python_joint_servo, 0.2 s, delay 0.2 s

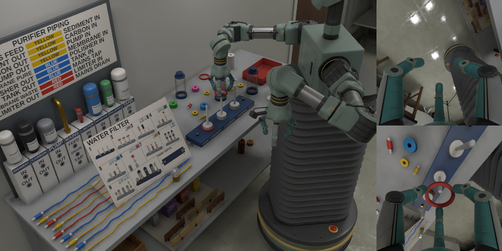R joints 84 28 -75 105 -139 129 75, 475 -103 989, 0 0 -100, -71 71 0, 59, tips 0 -36 147, 34 19 147, -32 19 147. L joints 133 79 -106 115 -126 141 -67, 345 434 1122, 1 0 -100, 64 -77 1, 69, tips 0 43 147, 37 -21 147, -37 -21 147. Torso joints 372. Base. Camera 662 1505 2017, -1 -80 -60, -100 6 -6
right.servo_j([1.462, 0.483, -1.312, 1.828, -2.426, 2.252, 1.302])
right.gripper.move(0.059)
right.move_thumb(0.000, -0.036, 0.147)
right.move_index(0.034, 0.019, 0.147)
right.move_middle(-0.032, 0.019, 0.147)
left.servo_j([2.315, 1.378, -1.850, 2.005, -2.205, 2.462, -1.165])
left.gripper.move(0.069)
left.move_thumb(0.000, 0.043, 0.147)
left.move_index(0.037, -0.021, 0.147)
left.move_middle(-0.037, -0.021, 0.147)
torso.move(0.372)
base.move(0.000, 0.000, 0.000)

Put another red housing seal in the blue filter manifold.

right.servo_j([1.394, 0.491, -1.327, 1.837, -2.462, 2.200, 1.323])
right.gripper.move(0.044)
right.move_thumb(0.000, -0.030, 0.145)
right.move_index(0.026, 0.014, 0.145)
right.move_middle(-0.025, 0.014, 0.145)
left.servo_j([2.314, 1.377, -1.849, 2.004, -2.205, 2.461, -1.164])
left.gripper.move(0.070)
left.move_index(0.037, -0.022, 0.147)
left.move_middle(-0.037, -0.022, 0.147)
